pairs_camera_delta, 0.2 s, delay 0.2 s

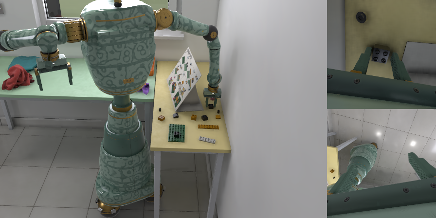R -449 -103 1373, -2 83 56, -91 22 -35, 110. L 314 -26 2185, -3 82 57, -100 -3 -1, 42. Base. Camera 1233, 2 -82 -57

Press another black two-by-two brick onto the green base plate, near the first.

R: position x=+0 y=+0 z=+0 | L: position x=+0 y=+0 z=+0 grip=-42 | base forward=+0 left=+0 turn_left=+0.0
